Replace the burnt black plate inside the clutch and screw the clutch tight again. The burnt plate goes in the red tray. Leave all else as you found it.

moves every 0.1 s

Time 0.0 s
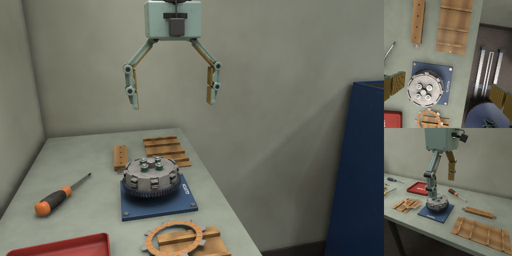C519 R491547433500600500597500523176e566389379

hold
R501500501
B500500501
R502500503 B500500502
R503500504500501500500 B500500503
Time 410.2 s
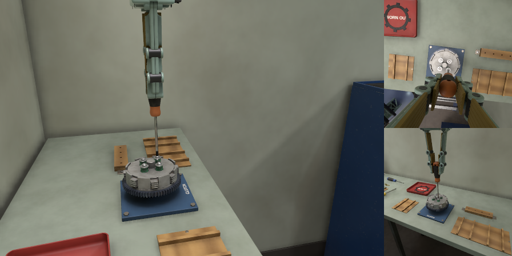C519 R481531415500600500486500599031e565376368

R499502500499541500500
R500502500499541500500
R499502500499541500500
R500502500500541500500
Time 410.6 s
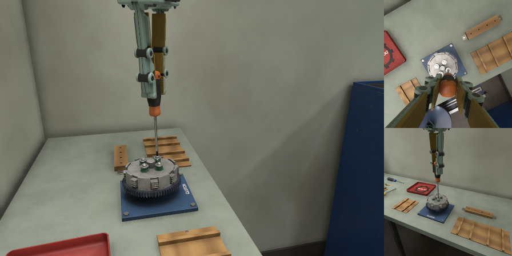C519 R481531415500600500545500589031e564377369

R500502500499541500500
R500502501499541500500
R500502501499541500500
R500502500500542500500
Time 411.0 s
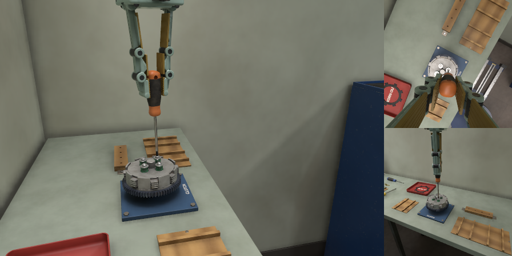C519 R481531416500600500588500547031e564377369

R500502500500541500500
R500502501500541500500
R500502501499541500500
R501502501500541501500
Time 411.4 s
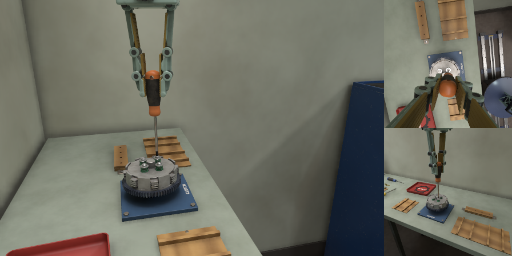C519 R481531416500600500599500488031e564377369

R501502500500541501500
R500502501500541500500
R500502501500541500500
R501502501500541500500
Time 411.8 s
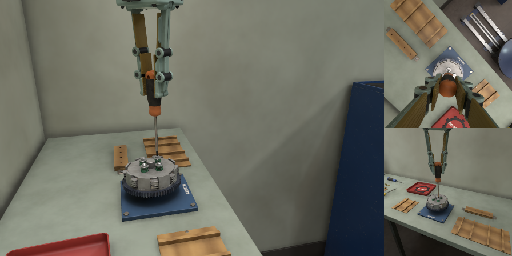C519 R481531416500600500575500433031e564377369

R501502500500541501500
R501502500500541500500
R501502500500542500500
R501502500500541500500
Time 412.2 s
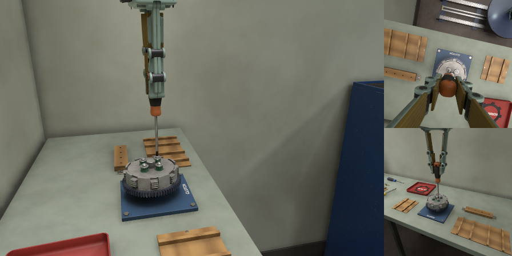C519 R482531416500600500523500403031e564377369

R501502500500541500500
R501502500500541500500
R501499500500531500500
R500496500500512500500
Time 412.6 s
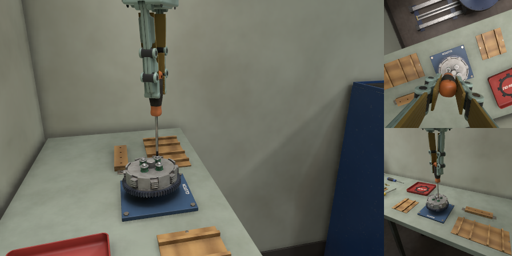C519 R482531416500600500474500403031e565376369

R499494500501490500500
R499495500501472500500
R500498500500462499500
R499500500500459499500
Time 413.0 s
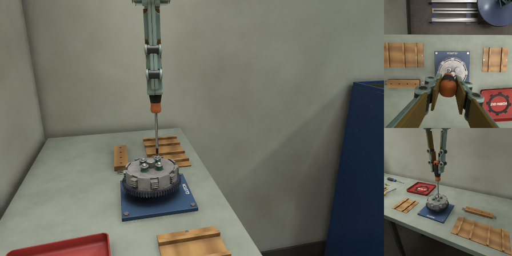C519 R482529416500600500518500402031e565376369

R499501500500459500500
R499500500500459500500
R499499500500459500500
R499499500500459500500
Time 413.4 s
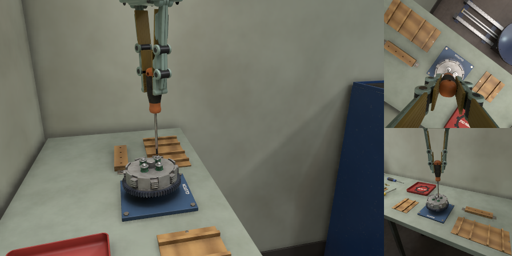C519 R481529416500600500566500425031e565376369

R499500500500459500500
R499500500500459500500
R500500499500459500500
R500500499500459500500
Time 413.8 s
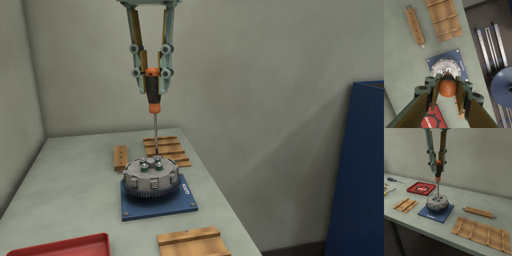C519 R481529416500600500599500485031e565376369

R500500499500459500500
R500500499500459500500
R500499499500458500500
R500499499500458500500
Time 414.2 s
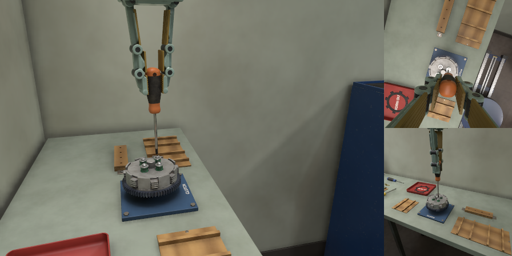C519 R481529415500600500589500547031e565376369

R500500499500459500500
R500500499500459500500
R500500500500459500500
R501500500500459500500
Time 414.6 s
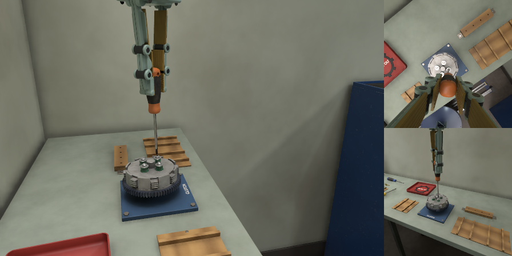C519 R481529415500600500545500589031e565376368

R501500500500459500500
R501500499500459500500
R501500499501459500500
R501500500501459500500
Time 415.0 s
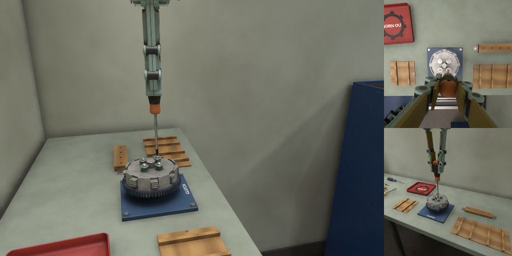C519 R481530415500600500484500599031e565376368

R501499500500459500500
R501500500500459499500
R501500500500459500500
R500500500500459500500
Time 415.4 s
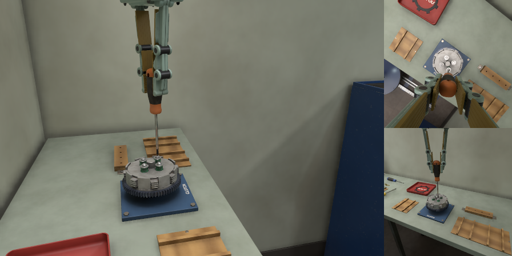C519 R482530415500600500429500571031e565376368

R501499500500458500500
R500500500500459500500
R501501501500467500500
R500503501500480500500
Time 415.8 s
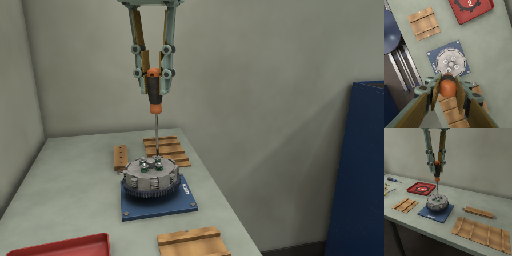C519 R482530415500600500403500524031e565376368

R500505500500492500500
R500505500
R501503500500499500500
hold
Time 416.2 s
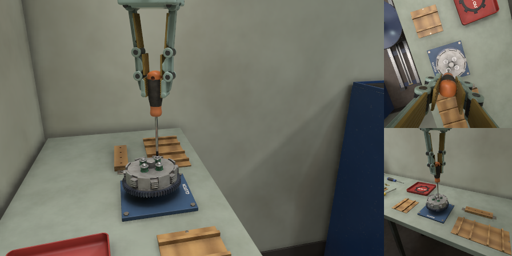C519 R482531415499600500402499520031e565376369

hold
hold
R499502500500517499500
R499502499500534499500
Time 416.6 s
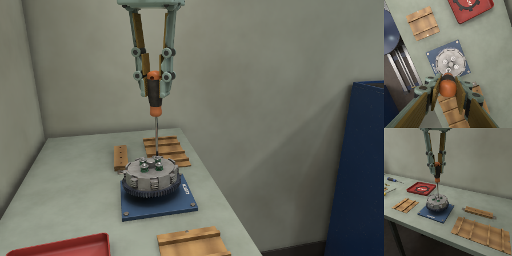C519 R482531415500600500407500536031e565376369

R499502499500541499500
R500502499500541500500
R500502500499541500500
R500502500499541500500
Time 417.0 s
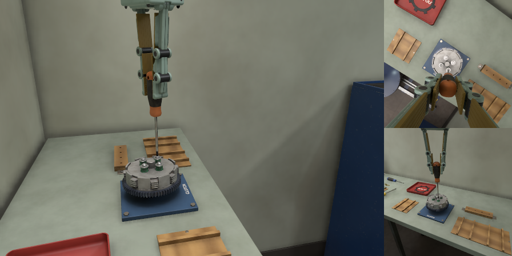C519 R482531415500600500444500583031e565376369

R499502500499541499500
R499502500500541500500
R499502500500541500500
R500502500499541500500
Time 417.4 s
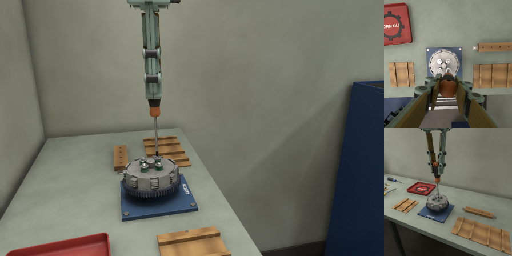C519 R481531415500600501501499600031e564376368

R500502500499541500500
R500502500499541500500
R499502500499541500500
R499502501499541500500
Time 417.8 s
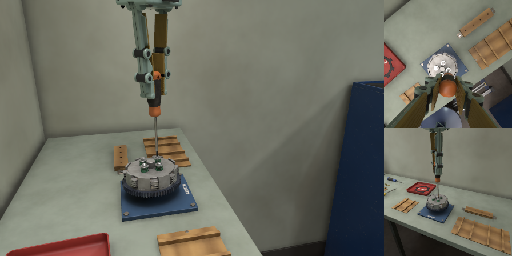C519 R481531415500600500552500586031e564377369

R499502501499541500500
R500502500500542500500
R500502500500541500500
R500502500500541500500
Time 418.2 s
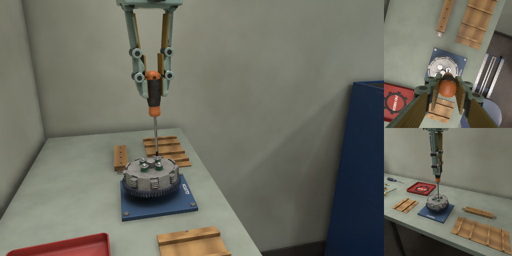C519 R481531416500600501594499534031e564377369

R501502501499541501500
R501502501499541501500
R501502501500541500500
R500502500500542500500
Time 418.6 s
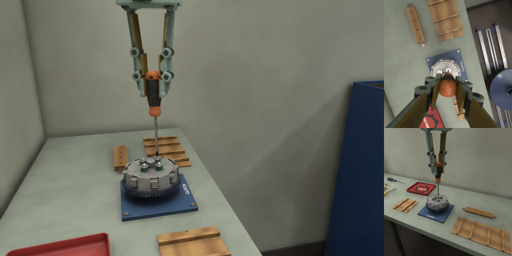C519 R481531416500600500596500473031e564377369

R500502500500541500500
R501502501500541501500
R501502501499541500500
R501502500500541500500
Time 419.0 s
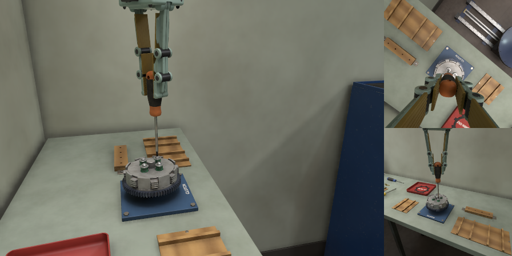C519 R481531416500600500564500423031e564377369

R501502500500541500500
R501502500500541500500
R501502500500542500500
R501502500500541500500
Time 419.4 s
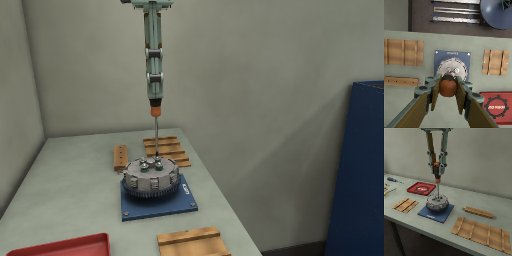C519 R482531416500600500508500400031e564377369

R501502499500541500500
R501499500500531500500
R500496500500512500500
R500494500500490500500
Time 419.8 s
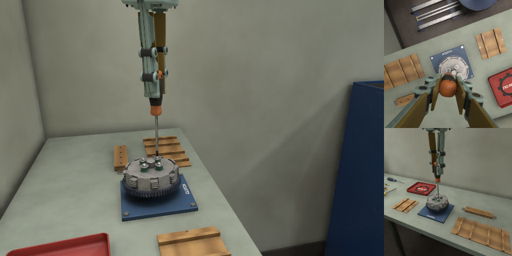C519 R482530416500600500477500403031e565376369

R499495500500472500500
R499498500500462500500
R499500500500459500500
R499500500500459500500
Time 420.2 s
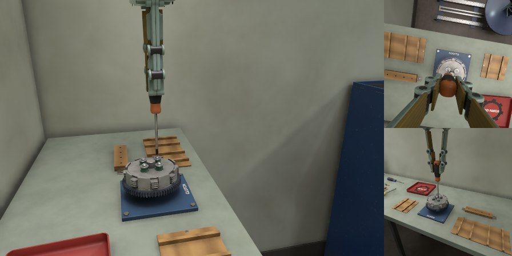C519 R482530416500600500533500406031e565376369

R499500500501459500500
R499500500501459500500
R499500500500459500500
R499500500500459500500
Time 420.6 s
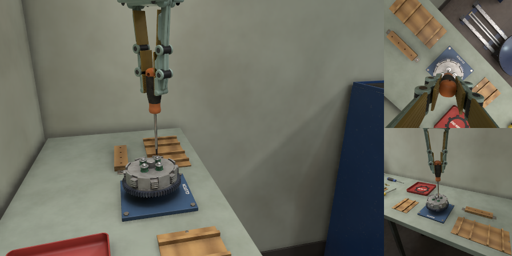C519 R481530416500600500582500443031e565376369

R500500500500459500500
R500499499500459500500
R500499499500459500500
R499500499500459500500
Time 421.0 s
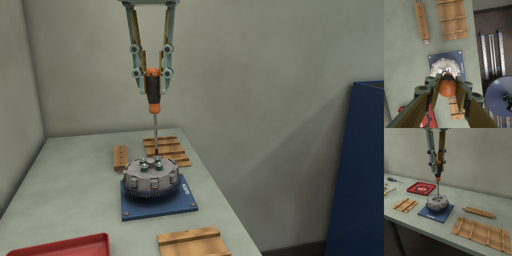C519 R481530416500600500600500502031e565376369

R500500499500459500500
R500500500500459500500
R500500499500459500500
R500500499500459500500
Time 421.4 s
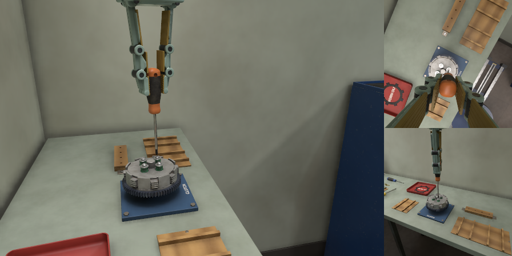C519 R481530415500600500580501560031e565376369

R500500499500459500500
R501499500500459500500
R501500500500459500500
R501500499501459500500
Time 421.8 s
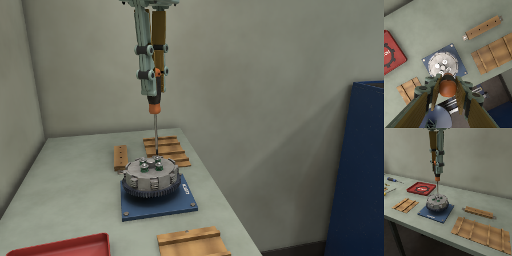C519 R481530415500600499530501595031e565376369

R500500499501459500500
R501499499500458500500
R501500500500459500500
R501500500500459500500
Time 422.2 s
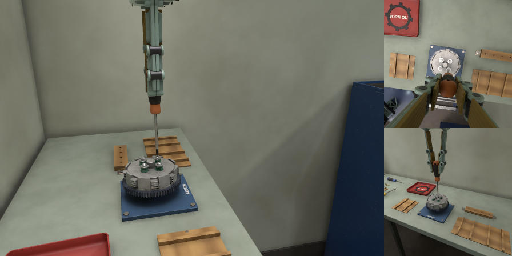C519 R481530415500600500469500595031e565376368

R501500500500459500500
R501500500500459499500
R501500500500459500500
R500500501500459500500
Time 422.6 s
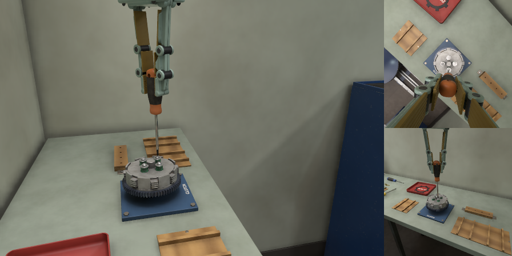C519 R482530415500600500419500559031e565376368

R501499501500459500500
R500501500500467500500
R500503500501480500500
R500505500501491500500
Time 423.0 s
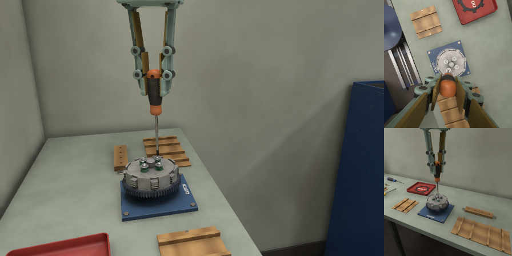C519 R482531415500600500402500521031e565376369

R500504500500497500500
R501503500
hold
hold
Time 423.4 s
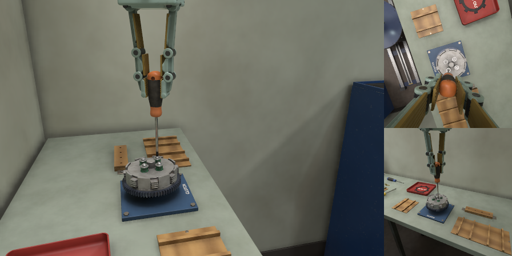C519 R482531415500600500402499520031e565376369

hold
hold
R500502500500517500500
R500502500500534500500
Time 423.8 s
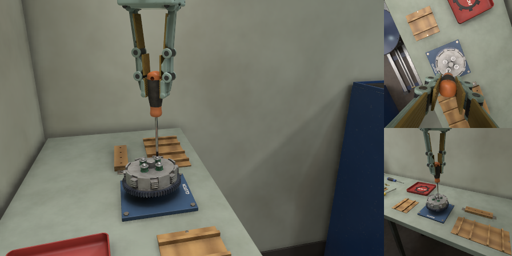C519 R482531415499600500407499536031e565376369

R499502500500541499500
R499502500499541499500
R499502500499541500500
R500502500500541500500
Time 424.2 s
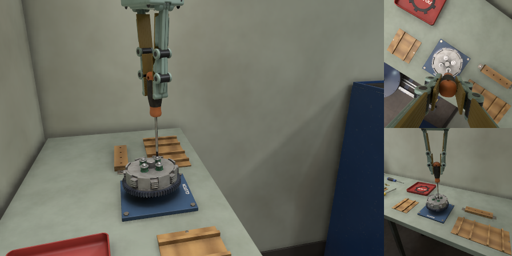C519 R482531415499600500444500583031e565376369

R499502500500541499500
R499502500500541499500
R500502500499541500500
R500502500500541500500
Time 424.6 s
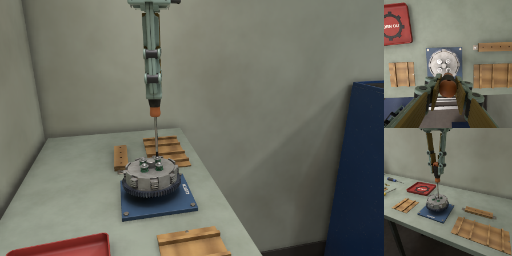C519 R481531415499600500501500600031e564377369

R499502500500541500500
R499502500500541500500
R500502501499541500500
R500502501499541500500
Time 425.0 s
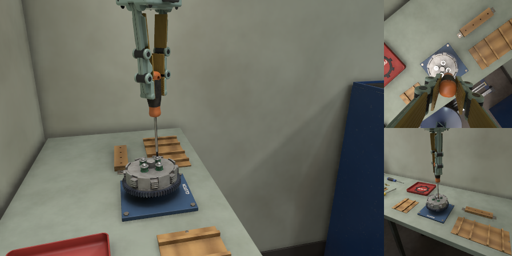C519 R481531415500600500558500581031e564377369

R499502501499541500500
R500502500500541500500
R500502500500541500500
R500502500500541500500
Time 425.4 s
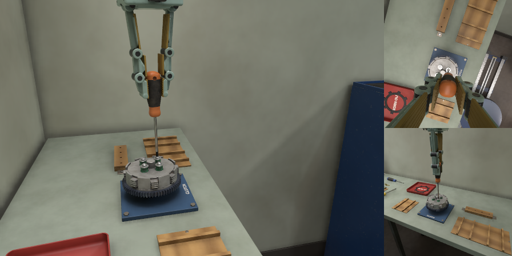C519 R481531416500600500594500533031e564377369

R500502501500541500500
R501502501500541501500
R501502501500542501500
R501502501500542500500
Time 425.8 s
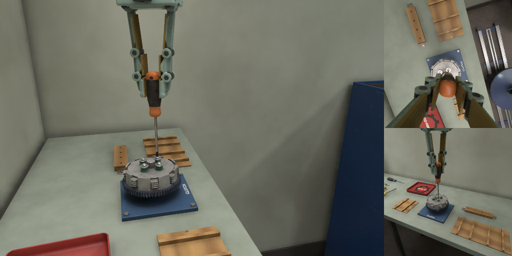C519 R481531416500600500596500473031e564377369

R500502501500541500500
R500502501500541500500
R501502500500541500500
R501502500500541500500
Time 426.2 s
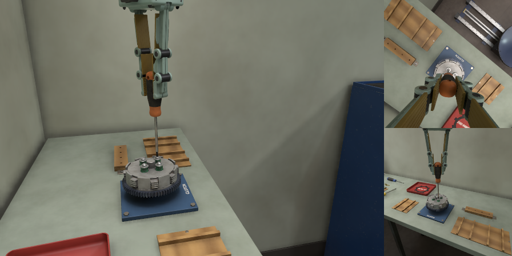C519 R481531416500600500563500423031e564377369

R501502500500541500500
R501502500500541500500
R501502500500541500500
R501502500500541500500
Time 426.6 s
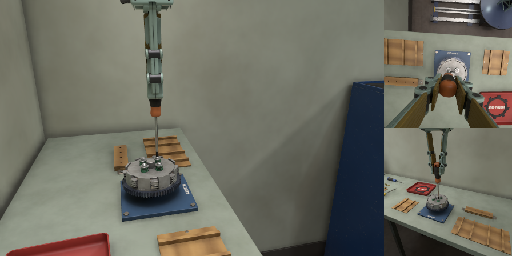C519 R482531416500600500508500400031e564377369

R501502500500541500500
R500499500500530500500
R500495499501511500500
R500493500501490500500
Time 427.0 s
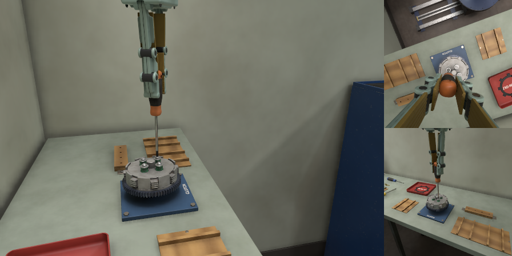C519 R482530416500600500477500403031e565376369

R500495500500472500500
R499500501500462500500
R499501500500459500500
R499500500500459500500
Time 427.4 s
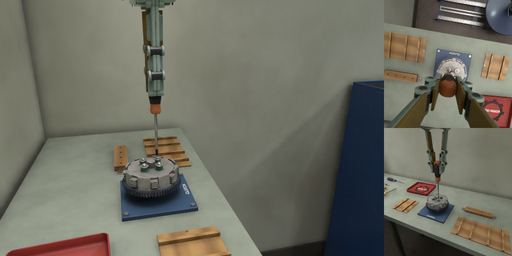C519 R481530416500600500533500406031e565376369

R500499500500459500500
R500500500500460500500
R499500500500460500500
R499500500500459500500
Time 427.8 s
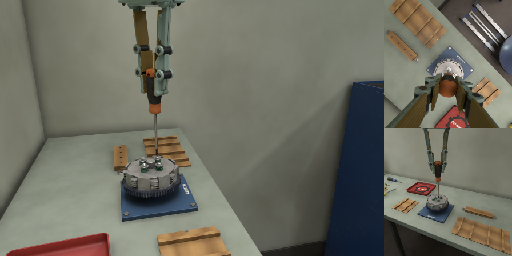C519 R481530416500600500582500442031e565376369

R499500499500459499500
R499499499500459500500
R499500499500459500500
R500499500500459500500
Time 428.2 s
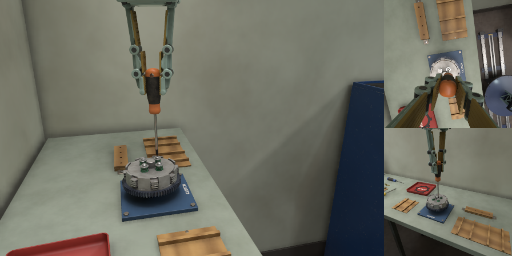C519 R481530416500600500600500501031e565376369

R500500499500459500500
R500500499500459500500
R500500499500459500500
R500499499500459500500
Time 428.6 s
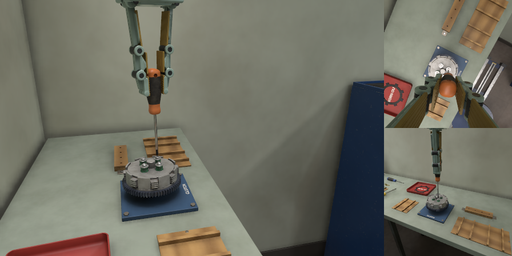C519 R481530415500600500581500559031e565376369

R500499499500458500500
R500500500500458500500
R500500500500459500500
R501500499500459500500
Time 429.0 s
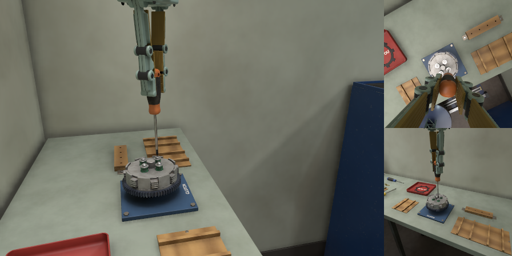C519 R481530415500600500530500595031e565376369

R501499499500459500500
R501500500500459500500
R501500500500459500500
R501500500500459500500
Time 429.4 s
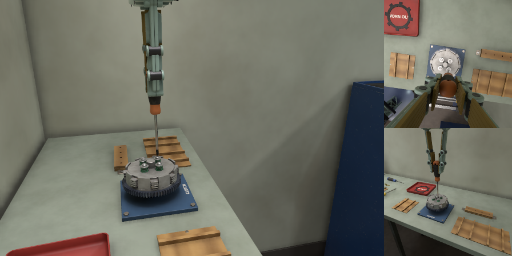C519 R481530415500600500469500595031e565376369

R501500500500459500500
R501500500500459500500
R501500500500459500500
R501499500500459500500
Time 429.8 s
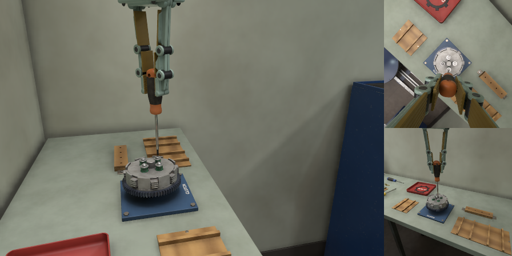C519 R482530415500600500419500559031e565376368

R501500501500459500500
R501501501500466500500
R500503500500480500500
R500505500500492500500
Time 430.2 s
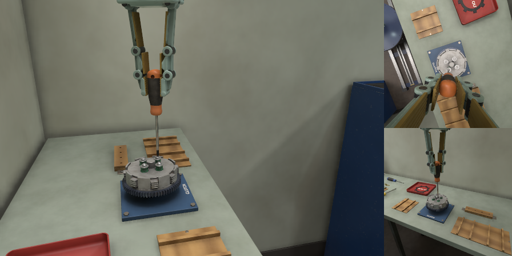C519 R482531415500600500402500521031e565376369

R500505500
R500503500
R500501500500500500500
R500501500
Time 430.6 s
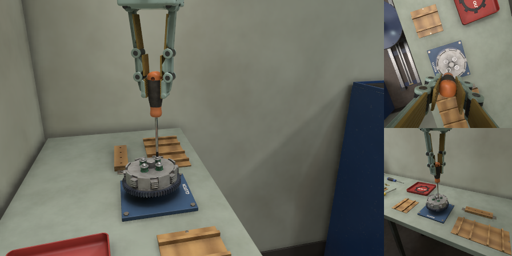C519 R482531415500600500402500520031e565376369

hold
hold
R499502500500516499500
R499503500500533499500
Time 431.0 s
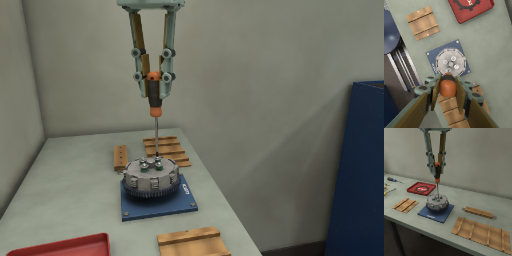C519 R482531415500600500406500535031e565376369

R499503499500540500500
R500503499500540500500
R500503500500540500500
R499503500499540500500
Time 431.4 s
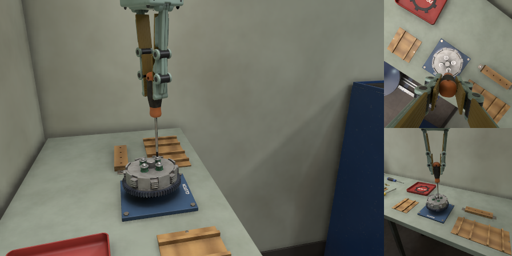C519 R482532415500600500442500582031e564376368

R499503500499540500500
R499503500500539500500
R499503500500540500500
R500503500500540500500
